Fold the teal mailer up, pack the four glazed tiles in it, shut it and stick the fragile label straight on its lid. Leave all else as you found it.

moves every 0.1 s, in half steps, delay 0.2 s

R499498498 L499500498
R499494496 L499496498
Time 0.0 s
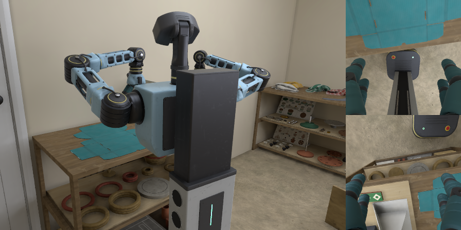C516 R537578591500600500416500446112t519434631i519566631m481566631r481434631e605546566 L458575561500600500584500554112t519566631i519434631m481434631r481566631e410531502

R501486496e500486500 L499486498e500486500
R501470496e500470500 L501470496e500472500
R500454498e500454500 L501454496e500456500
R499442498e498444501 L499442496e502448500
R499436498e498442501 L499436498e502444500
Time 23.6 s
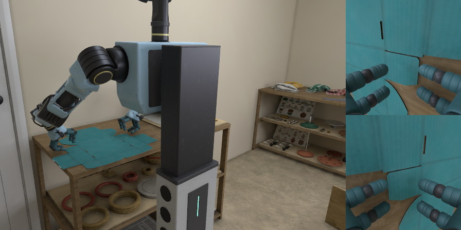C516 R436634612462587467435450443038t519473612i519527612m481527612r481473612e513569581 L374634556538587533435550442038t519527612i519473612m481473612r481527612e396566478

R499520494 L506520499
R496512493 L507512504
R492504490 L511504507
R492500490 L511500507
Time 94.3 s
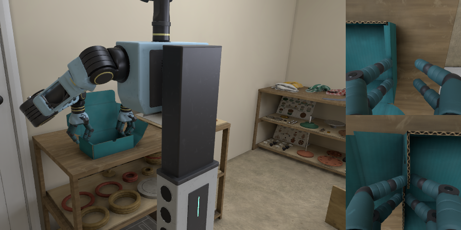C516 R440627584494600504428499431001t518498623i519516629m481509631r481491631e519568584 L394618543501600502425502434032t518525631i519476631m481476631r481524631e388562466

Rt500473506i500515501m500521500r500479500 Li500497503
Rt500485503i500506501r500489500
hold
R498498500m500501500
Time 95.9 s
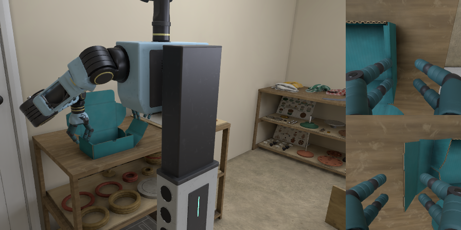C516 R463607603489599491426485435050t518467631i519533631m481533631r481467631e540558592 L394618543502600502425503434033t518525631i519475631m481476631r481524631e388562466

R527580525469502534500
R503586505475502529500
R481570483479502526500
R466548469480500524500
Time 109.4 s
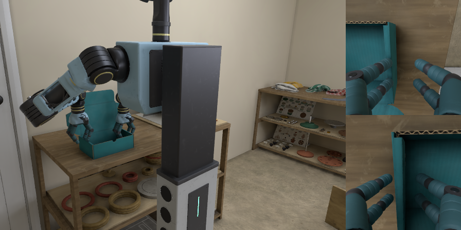C516 R439628583501600501425501434034t518476631i519527631m481526631r481476631e514567583 L394618543502600502425503434033t518525631i519475631m481476631r481524631e388562466

R500500500m500499500
hold
R500482500
R500450500
R503430505
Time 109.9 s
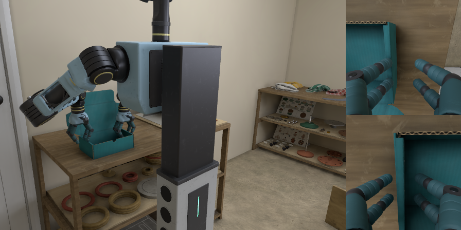C516 R439627583500600500425500434033t518476631i519525631m481525631r481476631e515567584 L394618543502600502425503434033t518525631i519475631m481476631r481524631e388562466

R508434510
R515456516
R524482522 Lm500502501
R522504520
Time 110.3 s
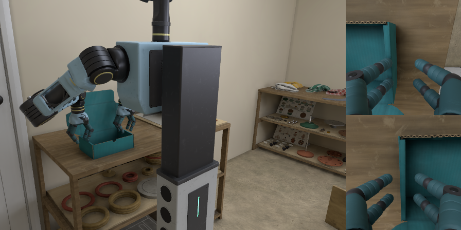C516 R440619584500600500425500434033t518476631i519525631m481525631r481476631e516564586 L394618543502600502425503434033t518525631i519475631m481476631r481524631e388562466

R515520514 Li500490503
R505526503
R502526500
R498520500 Lm500502500
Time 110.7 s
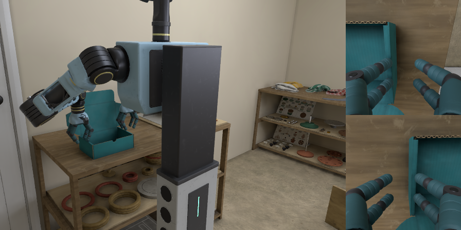C516 R443617587500600500425500434033t518476631i519525631m481525631r481476631e519563588 L394618543502600502425503434033t518525631i519475631m481476631r481524631e388562466

hold
hold
Rm500503502
hold
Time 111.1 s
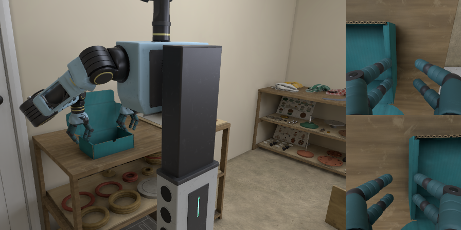C516 R443619587499600499425499434031t518476631i519524631m481523630r481476631e520564587 L394618543502600502425503434033t518525631i519475631m481475632r481524631e388561466

Ri500502501
Rm500504503
R502502500t500487500i500516501m500518502r500488500 L500510498
R504482501t500481500i500526500m500529501r500481500 L501490496
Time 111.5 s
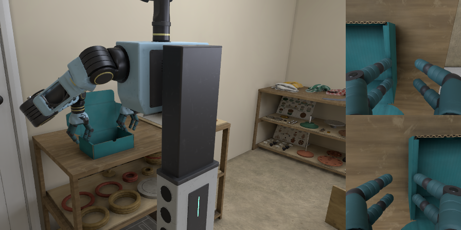C516 R443619587499600499425499434031t518476631i519523630m481522630r481476631e520564587 L394618543502600502425503434033t518525631i519475631m481475631r481524631e388562466

R519458490i500528499m500531500 L511466480i500491502m500503499
R547428474i500513499m500514499 L531436456i500493501m500501499
R583438452500498500500i500501500m500500499 L555438423i500505499m500499500
R612474436i500495500m500494500 L573474398500498502500i500508498m500498500
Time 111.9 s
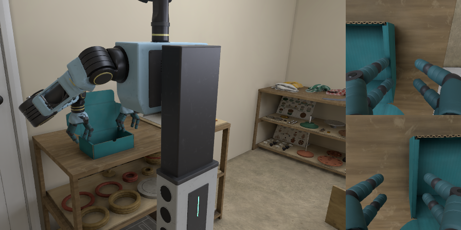C516 R444617587500600499425500434067t518460631i519543631m481545632r481461631e520564588 L394617542501600501425501434040t518525631i519468633m481477631r481524631e388561465

R624516429m500494500 L580516385i500508498
R626538427499498498500i500497500 L581540383
R617542433 L575544392
R600538441 L565538408
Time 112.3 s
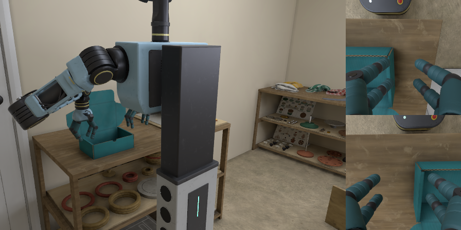C516 R460610578499600500425499434071t518457631i519545631m481545631r481457631e536563589 L405610527499600502426500433035t518525631i519473632m481476631r481524631e386560453

R572526457499498498500 L548528435
R538514476 L527516463
R514506491
hold
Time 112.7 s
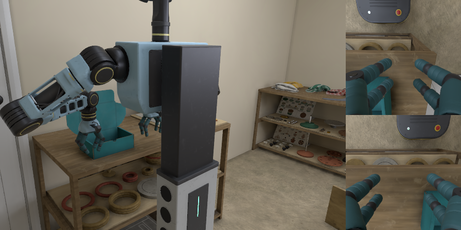C516 R476616569499600500426500433070t518457631i519543631m481543631r481457631e552561587 L415617512499600501426500433034t518525631i519475631m481476631r481524631e388560440

hold
hold
hold
R502500499
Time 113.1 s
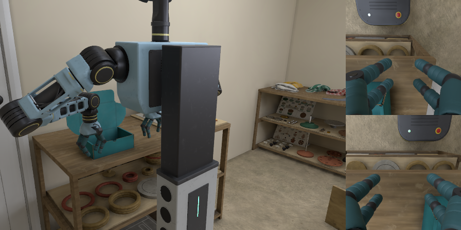C516 R479617567500600499426500432070t518457631i519543631m481543631r481457631e553560586 L417618510500600501426500433033t518525631i519475631m481476631r481524631e388560439

R505500497
hold
hold
hold
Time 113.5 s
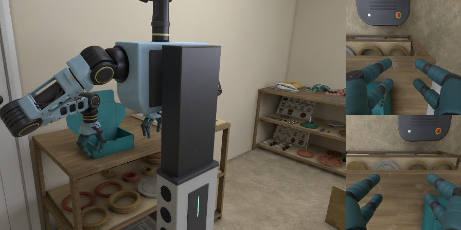C516 R479617567500600499426500432070t518457631i519543631m481543631r481457631e553560586 L417618510500600501426500433033t518525631i519475631m481476631r481524631e388560439

hold
hold
B497498503
B494496506
R502498499 B491493509
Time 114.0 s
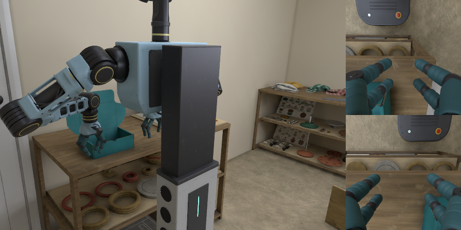C516 R480617567501600499426500432070t518457631i519543631m481543631r481457631e553560586 L417618510500600501426500433033t518525631i519475631m481476631r481524631e388560439

B488491511
B485488514
B483486517
B480484520
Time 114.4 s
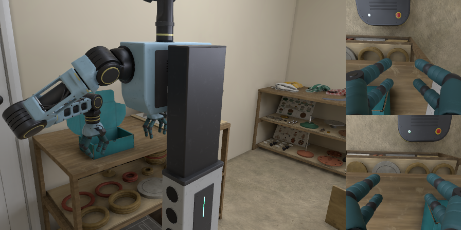C516 R482617565501600499428500430070t518457631i519543631m481543631r481457631e555560587 L421618506500600501428500431033t518525631i519475631m481476631r481524631e394560435

B477482523
B474480525
B472478528
B469476531
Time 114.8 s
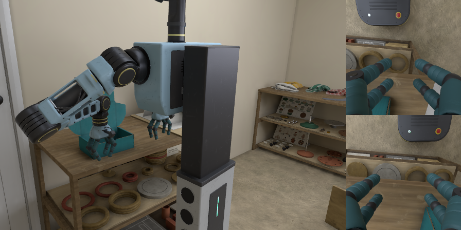C516 R488617562501600499433500426070t518457631i519543631m481543631r481457631e559560588 L431618500500600501432500426033t518525631i519475631m481476631r481524631e407560427

B466473533
B464471535
B462469538
B460467540
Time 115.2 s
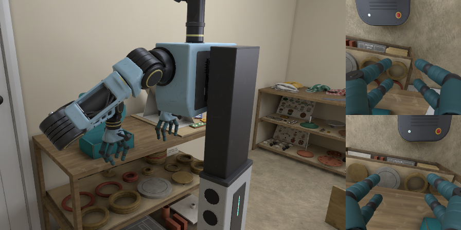C516 R498617558501600500440500420070t518457631i519543631m481543631r481457631e566560591 L447618491500600501439500420033t518525631i519475631m481476631r481524631e429560417

B458466542
B456464544
B454462547
B452460549
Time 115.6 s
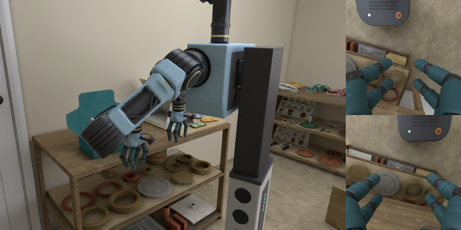C516 R511617555501600500450500413070t518457631i519543631m481543631r481457631e574560595 L469618482500600501450500414033t518525631i519475631m481476631r481524631e459560406

B450459550
B448458551
B447457553
B446456554
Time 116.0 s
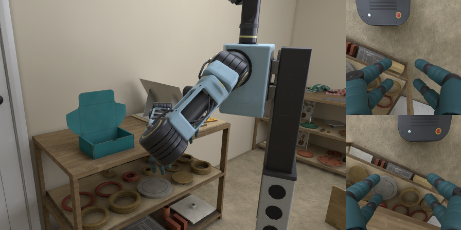C516 R527617553501600500463500407070t518457631i519543631m481543631r481457631e584560602 L496618474500600501463500407033t518525631i519475631m481476631r481524631e496560398

B445454555
B444453556
B444452558
B443452558
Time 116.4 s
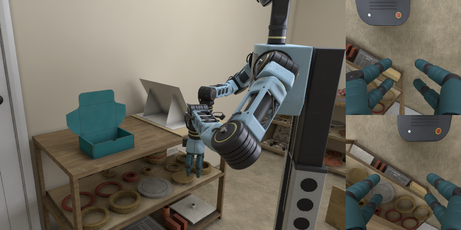C516 R545617553501600500479500402070t518457631i519543631m481543631r481457631e593560611 L527618470500600501478500402033t518525631i519475631m481476631r481524631e540560396

B442451559
B441451559
B441451560
B441450560
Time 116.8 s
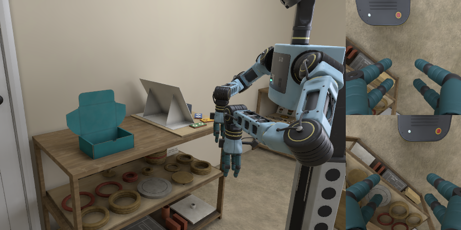C516 R564617557501600500497500400070t518457631i519543631m481543631r481457631e601560622 L561618473499600500496500400033t518525631i519475631m481476631r481524631e586560401

B440450560
B440450560
B441451560
B442451559
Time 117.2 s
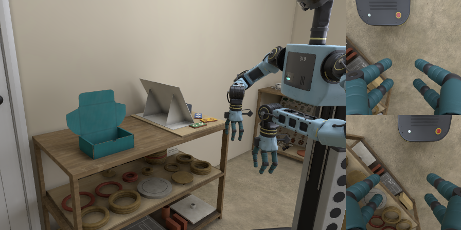C516 R581617563501600500512500401070t518457631i519543631m481543631r481457631e607560635 L591618479499600500512500401033t518525631i519475631m481476631r481524631e632560415

B442451559
B442451558
B443452557
B444454557
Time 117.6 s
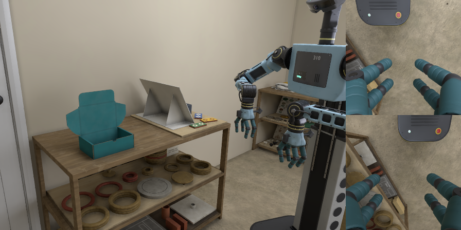C516 R597617573501600500530500404070t518457631i519543631m481543631r481457631e611560649 L622618492499600500529500404033t518525631i519475631m481476631r481524631e674560436

B445455556
B446455554
B448456553
B449458552
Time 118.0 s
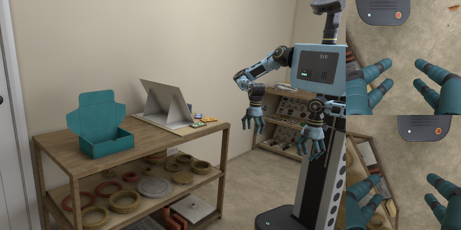C516 R613617587501600500547500412070t518457631i519543631m481543631r481457631e612560662 L653618513499600500547500412033t518525631i519475631m481476631r481524631e711560464

B450459550
B452460548
B454462546
B455464544
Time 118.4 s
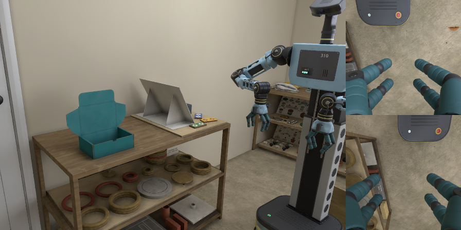C516 R624617601501600500560500420070t518457631i519543631m481543631r481457631e611560674 L675618533499600500560500420033t518525631i519475631m481476631r481524631e739560494

B457466542
B460467540
B462469538
B464471536
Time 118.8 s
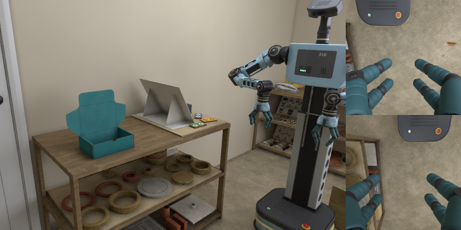C516 R631617613501600500570500429070t518457631i519543631m481543631r481457631e609560685 L690618553499600500570500428033t518525631i519475631m481476631r481524631e760560523

B467473534
B469475531
B471478528
B474480525
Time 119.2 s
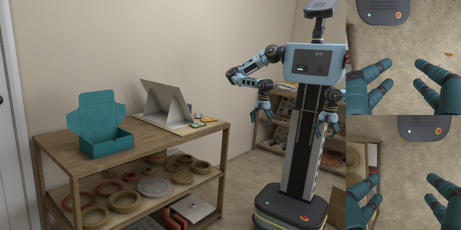C516 R636617624501600500577500436070t518457631i519543631m481543631r481457631e606560693 L701618570499600500577500436033t518525631i519475631m481476631r481524631e774560548

B477482523
B480484520
B482486517
B485489514
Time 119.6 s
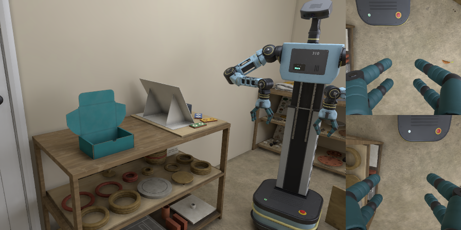C516 R638617631500600501581500442070t518457631i519543631m481543631r481457631e604560699 L707618581499600500581500441033t518525631i519475631m481476631r481524631e782560568

B488491512
B491493509
B494495506
hold
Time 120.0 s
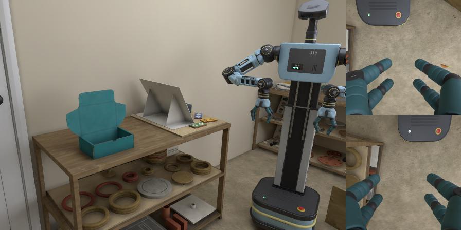C516 R640617636501600500584500445070t518457631i519543631m481543631r481457631e602560702 L710618589500600500583500445033t518525631i519475631m481476631r481524631e786560579

B499497500
B496490500
B492479500
B489469500
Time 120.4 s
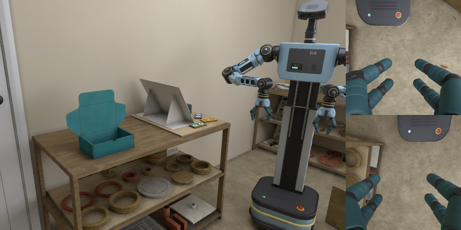C516 R640617637500600501584500446070t518457631i519543631m481543631r481457631e602560703 L711618591499600500584500446033t518525631i519475631m481476631r481524631e787560582

B486460500
B483452501
B480446501
B479442501
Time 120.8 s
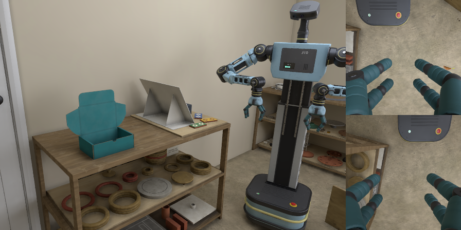C516 R630617649500600501584500446070t518457631i519543631m481543631r481457631e594560714 L702618604499600500584500446033t518525631i519475631m481476631r481524631e779560592

B478438500
B477436500
B476436500
B477437501
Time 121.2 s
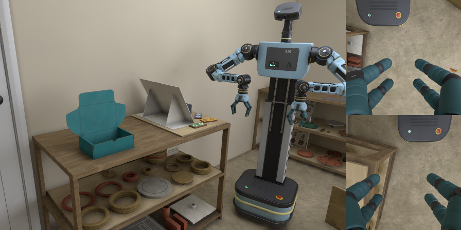C516 R614617670500600501584500446070t518457631i519543631m481543631r481457631e578560734 L685618625499600500584500446033t518525631i519475631m481476631r481524631e763560613

B478440501
B480445500
B482452500
B485459500
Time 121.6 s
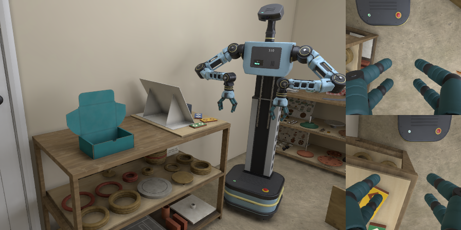C516 R598617691501600500585500447070t518457631i519543631m481543631r481457631e560560756 L670618645500600499584500446033t518525631i519475631m481476631r481524631e746560636

B488467501
B492476500
B495486500
hold
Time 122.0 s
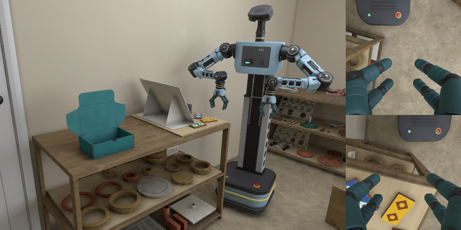C516 R586617707501600500585500447070t518457631i519543631m481543631r481457631e548560771 L657618662500600499584500446033t518525631i519475631m481476631r481524631e734560651

hold
hold
hold
hold
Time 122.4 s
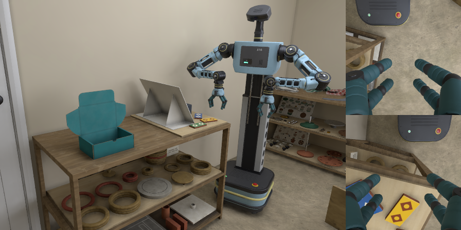C516 R585617708500600501585500447070t518457631i519543631m481543631r481457631e546560774 L656618663500600500584500446033t518525631i519475631m481476631r481524631e732560654

R489500477500488500500t500497500i500503500m500503500r500497500
R482500444500474500500t500485500i500515500m500515500r500485500
R471498405500456500500t500479500i500523500m500523500r500477500
R464498383498446500500
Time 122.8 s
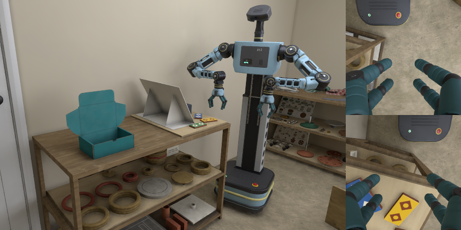C516 R584617708501600501585500448071t518457631i519543631m481543631r481457631e546560774 L656618663500600500584500446033t518525631i519475631m481476631r481524631e732560654

R459498369498442501500t500490500
R456498366498442501500r500496500
R449496369498440501500i500501500m500501500
R442496371498440501500
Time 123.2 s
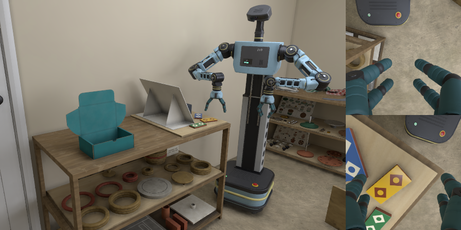C516 R577618686501600501598500479112t518435631i519566631m481566631r481434631e547562759 L656618663500600500584500446033t518525631i519475631m481476631r481524631e732560654

R430496377496436501500
R420498387496430501500
R403506407496428501500
R392516433496428501500
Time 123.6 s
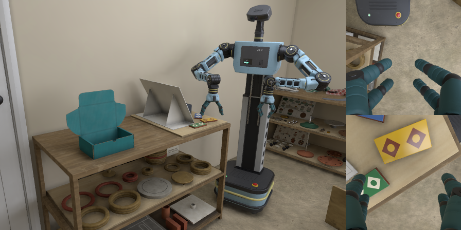C516 R566617664501600502599499516112t518434632i519566631m481566631r481434631e551559740 L656618663500600500584500446033t518525631i519475631m481476631r481524631e732560654

R404528473495436503500
R426532507495448503500
R456526520497468503500
hold
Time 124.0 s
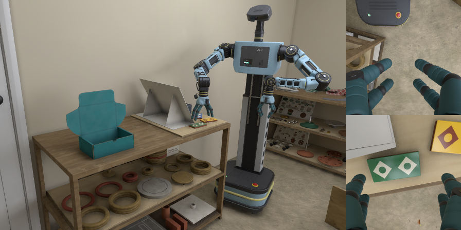C516 R550621653501600501584498554112t518434632i519566631m481566631r481434631e555554729 L656618663499600500584500446033t518525631i519475631m481476631r481524631e732560654

hold
hold
hold
R498522500
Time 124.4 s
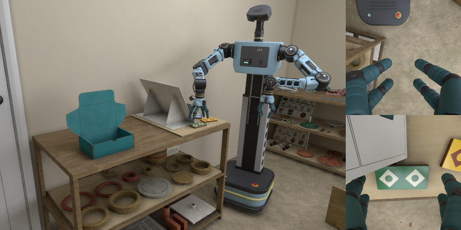C516 R546623655500600500578500563112t518434632i519566631m481566631r481434631e553554730 L656618663500600500584500446033t518525631i519475631m481476631r481524631e732560654

R496542499
R499552498
R500544498
R500534500
